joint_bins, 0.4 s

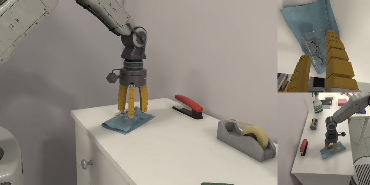R joints -4 39 90 51 -17, 524 34 37, -1 0 -100, 37 -93 0, 64. Torso joints 533. Camera 83 -601 303, 57 78 -25, 81 -59 3

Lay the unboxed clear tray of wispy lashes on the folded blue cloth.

128 133 131 121 128 154 128
